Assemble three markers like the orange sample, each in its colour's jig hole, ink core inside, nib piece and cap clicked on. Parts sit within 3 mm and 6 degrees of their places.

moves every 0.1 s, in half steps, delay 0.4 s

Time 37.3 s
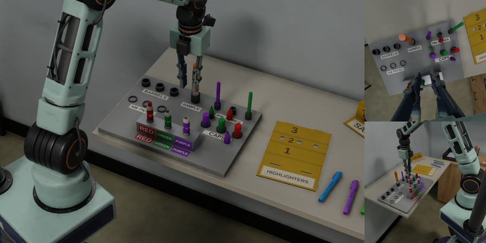C542 R518774585499600500589501454025e462665529

R601520518
R592522515
R575518511
R549516507
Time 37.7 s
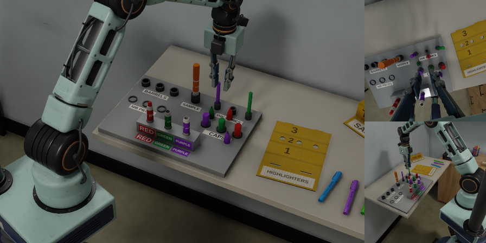C542 R541777589499600500589501454025e477677537

R524510505
R509504502
hold
hold
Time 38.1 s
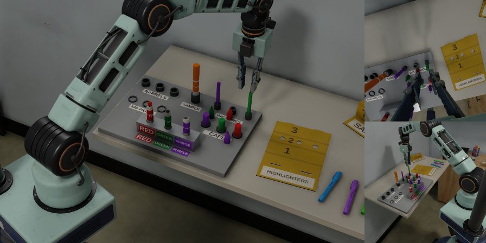C542 R557781592499600500589501454025e489690541

hold
R500504502
R500512502
R500518502
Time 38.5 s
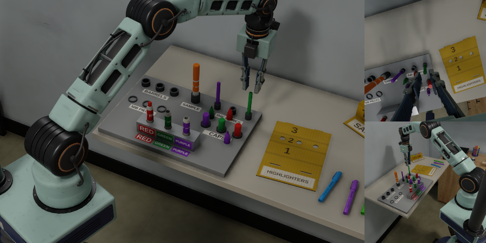C542 R558782592500600500589500454025e489691541

R498522500
R498520500
R500514500
hold
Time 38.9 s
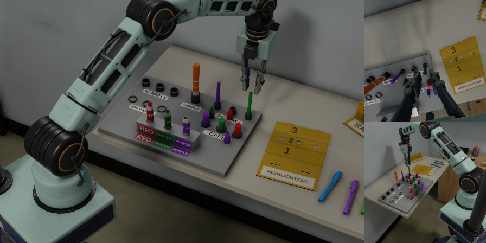C542 R558784592500600500589500454025e490691541

hold
R500498500500500500483
hold
hold
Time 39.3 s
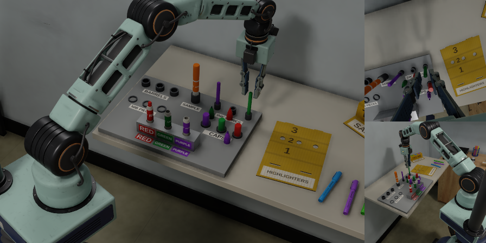C542 R558787592500600500589500454025e490692542

hold
hold
hold
R500498500500500500497
R500488500
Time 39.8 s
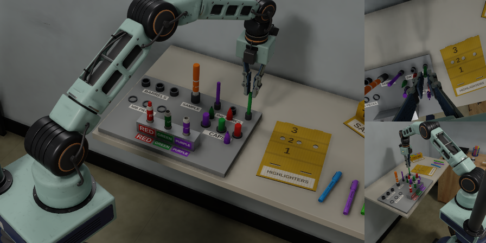C542 R558787592500600500589500454010e490692542

R500474500
R496450499
R489430496
R467424489
R442430481
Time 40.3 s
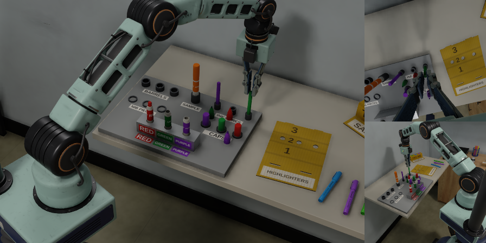C542 R558784592500600500589500454009e490691541

R422442475
R411454471
R407468470
R405474471
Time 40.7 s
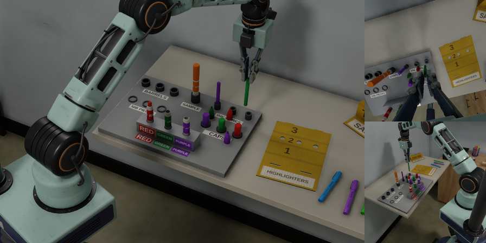C542 R551769590500600501589500454009e483681537

R401480470
R401486470
R402492469
R402494469
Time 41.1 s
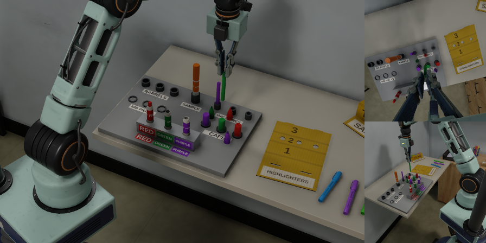C542 R531761583501600501589500454009e467666527

R409498472
R420502475
R443506483
R465506490
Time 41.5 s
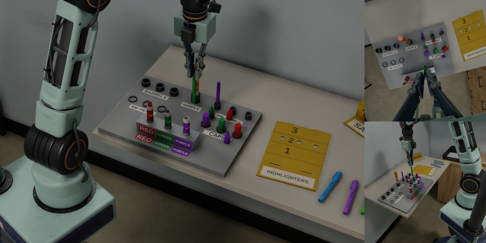C542 R510759576501600501589500454009e454657515

R485504497
hold
R500500500
hold
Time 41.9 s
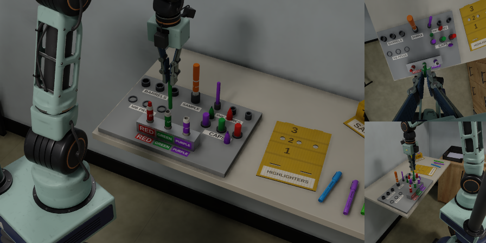C542 R497760572501600500589500454009e448653507

R502502500
R502504501
R505510503
R502514501
R500520500
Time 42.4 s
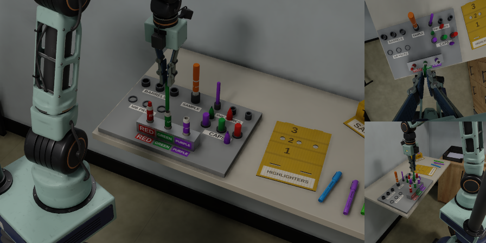C542 R496760571500600500589500454009e448654507

R500532500
R500544502
R500554500
R500560498
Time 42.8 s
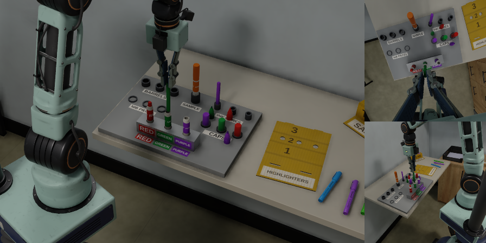C542 R497762572500600500589500454009e449654509

R500560500e509510531
R500556500
R498540500
R500528500
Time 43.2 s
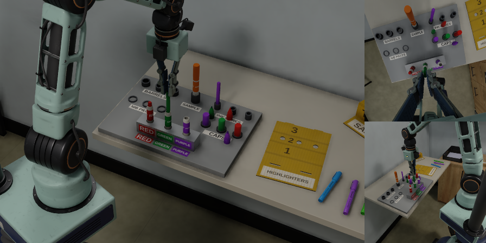C542 R497772572500600500589500454009e451656514

R500516500
R500508500
hold
hold
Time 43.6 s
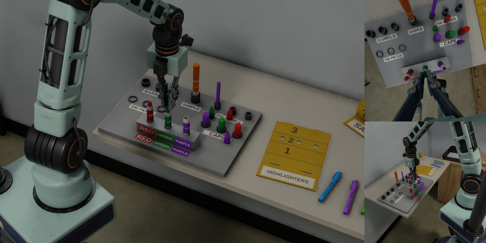C542 R497783572500600500589500454009e453658519

R500500500500500500515
hold
hold
hold
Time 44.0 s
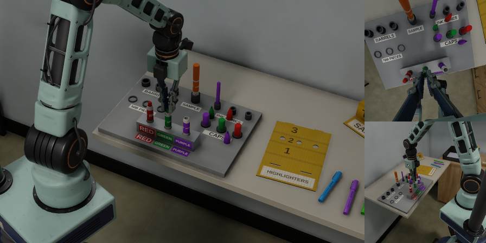C542 R497785572500600500589500454009e453658520

hold
hold
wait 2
R500498500
R500486500
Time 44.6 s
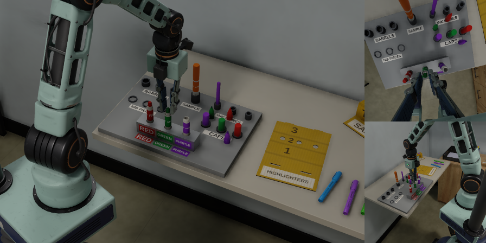C542 R497785572500600500589500454025e453658520

R502472501
R512458509
R528452522
R550462540
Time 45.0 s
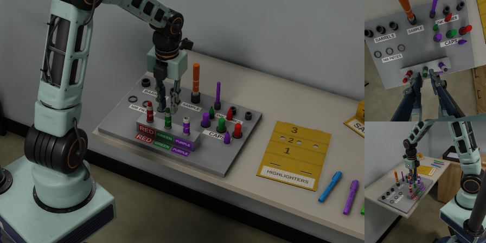C542 R497784572500600500589500454025e453658519

R570478555
R579496566
R581510567
R579518566
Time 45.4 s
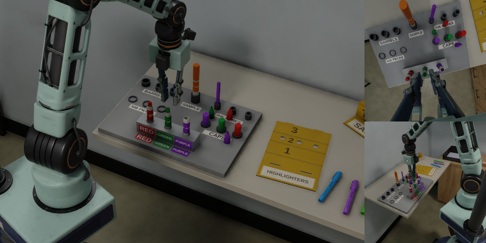C542 R501775575500600500589500454025e454658519

R581522565
R574526561
R566528552
R546524537
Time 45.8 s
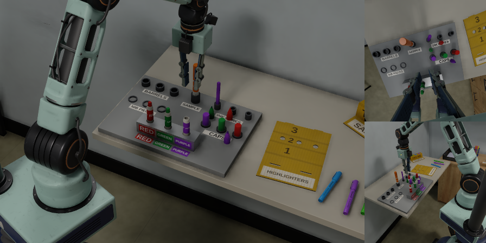C542 R518775589499600500589500454025e466668533

R528516522
R511508510
hold
hold
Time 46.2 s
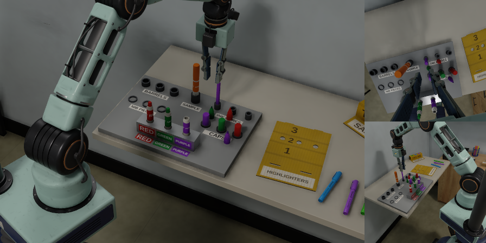C542 R532780602499600499589500454025e476682543

hold
R500504500
R500512500
R500520500
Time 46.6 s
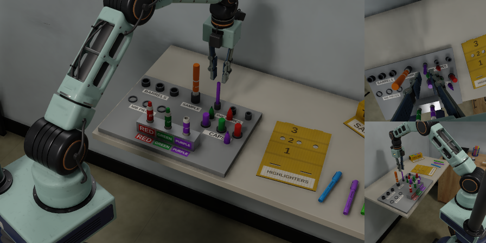C542 R535782604500600500589500454025e477683544

R500522500
R500518500
R500512500
hold
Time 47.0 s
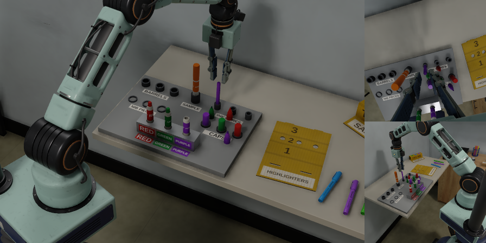C542 R535784604500600500589500454025e477684544

hold
R500500500500500500483
hold
hold
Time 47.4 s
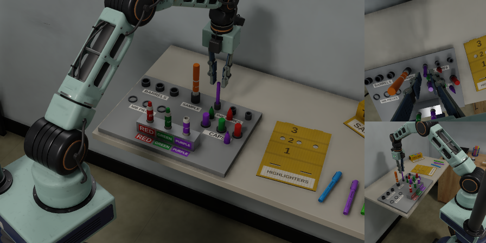C542 R535787604500600500589500454025e478684545

hold
hold
hold
R500498500500500500497
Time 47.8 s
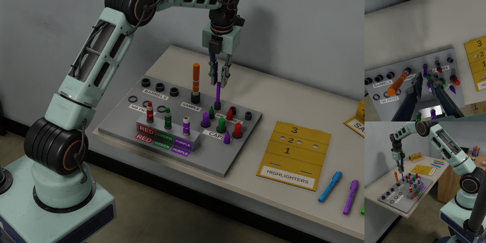C542 R535787604500600500589500454010e478685545

R500486500
R500468500
R497438497
R493416489
R481408470
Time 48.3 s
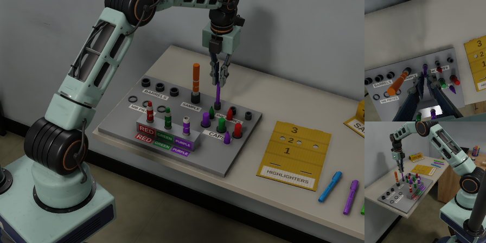C542 R535786604500600500589500454009e477684545

R465418449
R452436427
R445456416e439434434
R442474411
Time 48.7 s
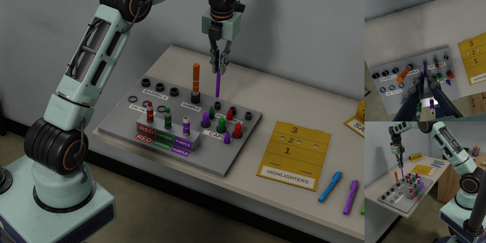C542 R533770601500600500589500454009e474677539

R438484410
R442494411
R446502420
R462508443
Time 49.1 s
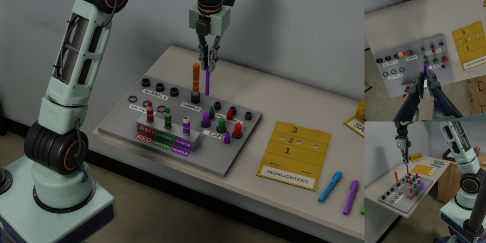C542 R522759584501600501589500454009e461662524

R477510464
R491506486
hold
R500500500
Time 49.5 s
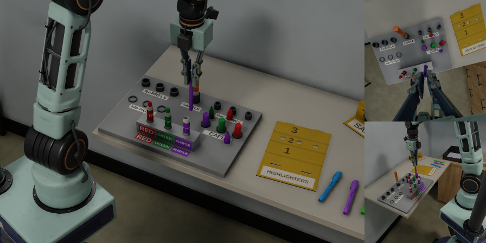C542 R511759567501600501589500454009e452655510

hold
R500502500
R500506500
R500510500
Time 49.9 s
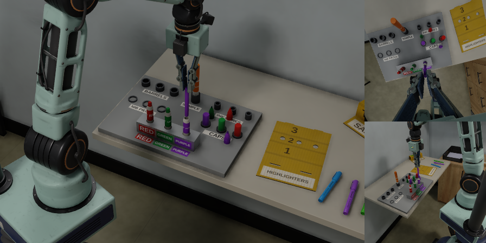C542 R510760565500600500589500454009e451654509

R500514500
R500520500
R500532500
R500544500
R500554502
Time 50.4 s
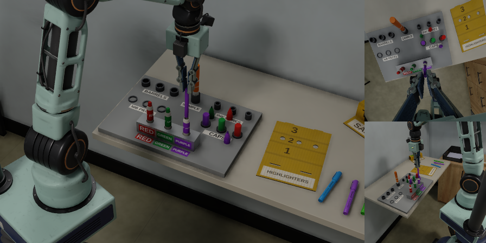C542 R510761565500600500589500454009e452655509

R498560500
R500558500
R500554500
R500542500
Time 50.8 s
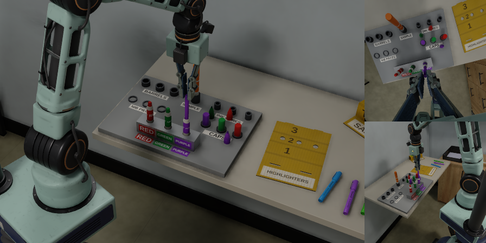C542 R510769565500600500589500454009e454656513

R500528500
R500516500
R500508500
hold
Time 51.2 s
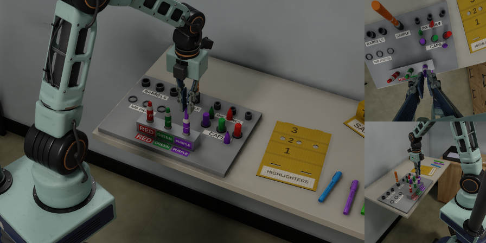C542 R510782565500600500589500454009e458658518

hold
R500500500500500500515
hold
hold
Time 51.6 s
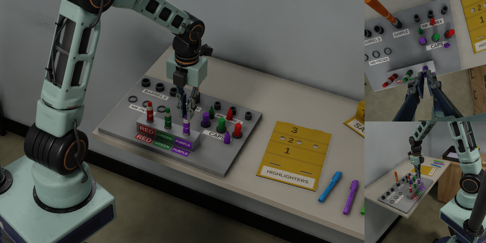C542 R510785565500600500589500454009e459659519

hold
hold
hold
R502492500
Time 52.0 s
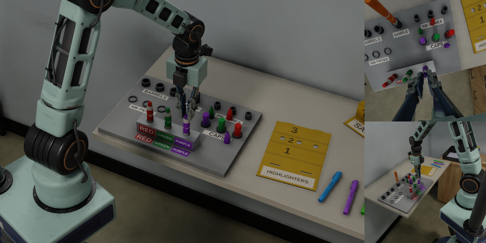C542 R510785565500600500589500454023e459659519

R500480500
R505470503
R510470508
R525482519500500500503
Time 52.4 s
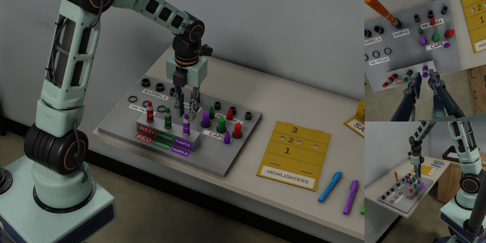C542 R510784565500600500589500454025e459659519

R546502537
R565520550
R575534558
R577540558
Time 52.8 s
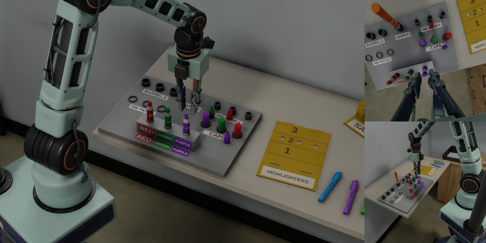C542 R512778567500600500589500454026e458659518

R578544560
R573548557
R566546552
R553540541
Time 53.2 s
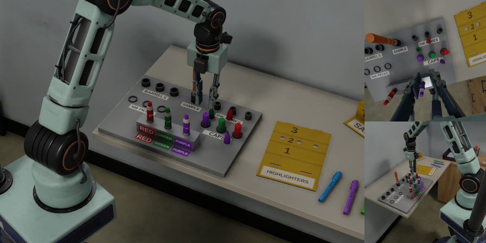C542 R527784579499600500589500454028e470669530

R535530527
R517516512
R505506505
hold
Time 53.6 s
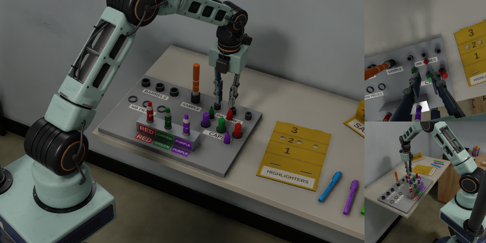C542 R541794590499600499589501454028e482683540

hold
hold
R500506500
R498516500
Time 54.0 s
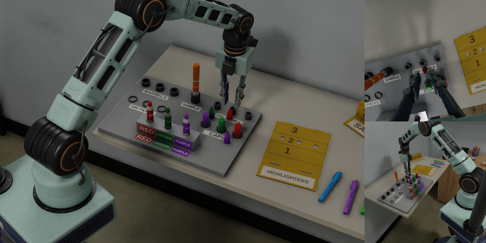C542 R543797592500600500589500454028e483686542

R498528500
R500536500
R500536500
R500530500
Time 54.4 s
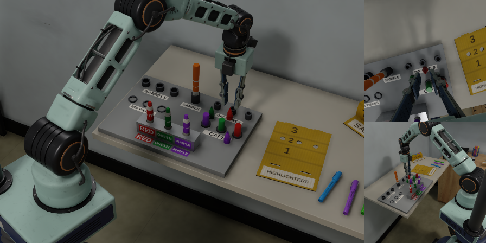C542 R543798592500600500589500454028e483686542

R500520500
R500514500
Re496504507
hold
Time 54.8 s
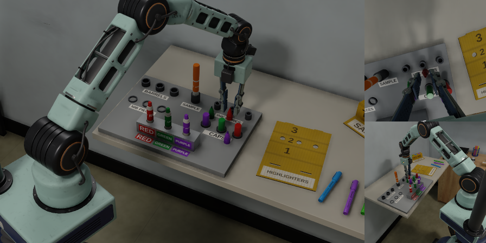C542 R543805592500600500589500454028e485689544

hold
R502500500500500500479
hold
R500500500
